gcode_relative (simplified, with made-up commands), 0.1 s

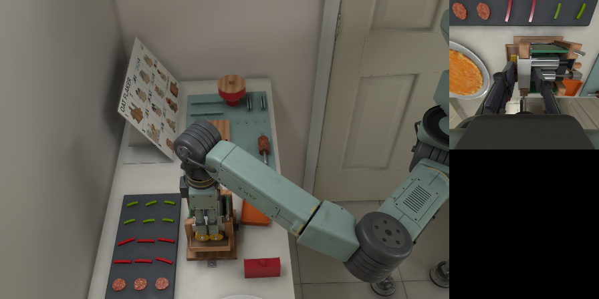R 763 8 883, 0 0 -100, -17 -99 0, 36. Camera 781 599 1728, -8 -68 -73, -98 17 -5

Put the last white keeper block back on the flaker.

G91 G1 X0.0 Y0.0 Z7.0
